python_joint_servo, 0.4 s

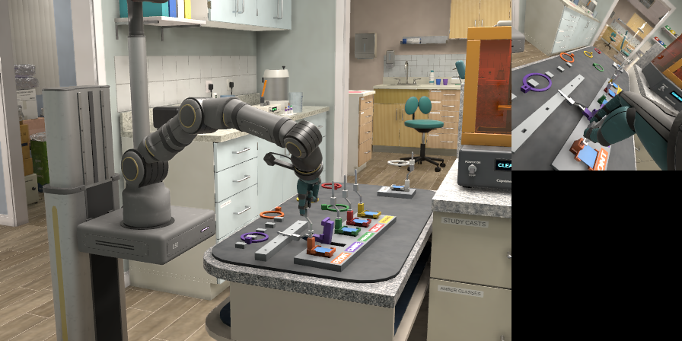R joints 13 48 -4 54 38 95 -101, 534 -31 130, -16 2 -99, 9 100 0, 3, tips 13 27 105, 13 49 105, 6 37 55. Torso joints 476. Base. Camera 970 -1258 481, -41 89 -19, 91 41 -1
arm.servo_j([0.231, 0.839, -0.077, 0.950, 0.659, 1.650, -1.767])
arm.gripper.move(0.003)
arm.move_thumb(0.013, 0.027, 0.105)
arm.move_index(0.013, 0.049, 0.105)
arm.move_middle(0.006, 0.037, 0.055)
torso.move(0.476)
base.move(0.000, 0.000, 0.000)

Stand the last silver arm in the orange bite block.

arm.servo_j([0.231, 0.844, -0.076, 0.961, 0.659, 1.635, -1.775])
arm.gripper.move(0.000)
arm.move_thumb(0.013, 0.032, 0.103)
arm.move_index(0.014, 0.044, 0.104)
arm.move_middle(0.006, 0.037, 0.056)
